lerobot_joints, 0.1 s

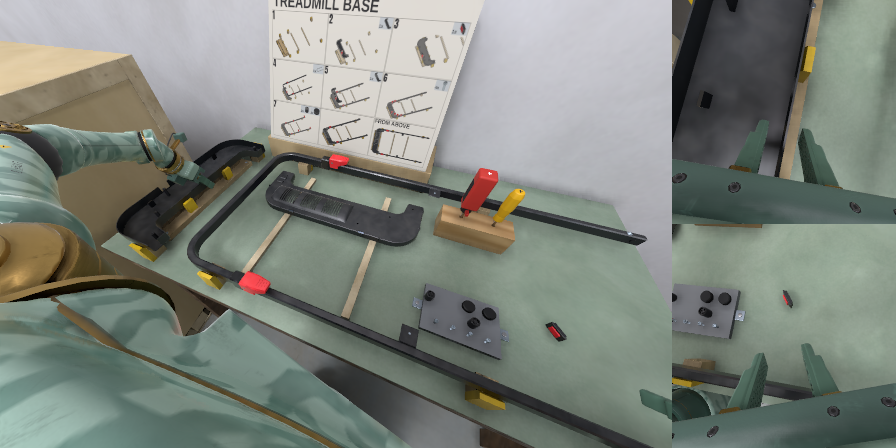R joints -11 65 18 132 -136 87 -25, 405 -354 153, 43 25 -87, 51 -86 1, 40. L joints 93 83 -122 54 -59 43 -50, 414 736 60, 44 8 -90, 17 -99 -1, 36. Torso joints 303. Base. Head 32 50. Camera 145 41 554, 54 34 -77, 53 -85 0
{"right_j1.pos": -10.8, "right_j2.pos": 65.3, "right_j3.pos": 18.4, "right_j4.pos": 131.8, "right_j5.pos": -136.0, "right_j6.pos": 87.5, "right_j7.pos": -24.6, "right_grip.pos": 37, "left_j1.pos": 92.9, "left_j2.pos": 83.5, "left_j3.pos": -122.0, "left_j4.pos": 54.1, "left_j5.pos": -59.1, "left_j6.pos": 43.3, "left_j7.pos": -49.8, "left_grip.pos": 32, "t1.pos": 303.0, "forward.pos": 0.0, "left.pos": 0.0, "turn_left.pos": 0.0, "pan.pos": 32.1, "tilt.pos": 50.0}

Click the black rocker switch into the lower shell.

{"right_j1.pos": -10.9, "right_j2.pos": 65.2, "right_j3.pos": 18.5, "right_j4.pos": 131.8, "right_j5.pos": -136.0, "right_j6.pos": 87.5, "right_j7.pos": -24.6, "right_grip.pos": 37, "left_j1.pos": 94.2, "left_j2.pos": 84.6, "left_j3.pos": -121.8, "left_j4.pos": 55.4, "left_j5.pos": -61.5, "left_j6.pos": 43.9, "left_j7.pos": -48.7, "left_grip.pos": 32, "t1.pos": 303.0, "forward.pos": -0.1, "left.pos": 0.2, "turn_left.pos": 0.0, "pan.pos": 32.0, "tilt.pos": 50.0}
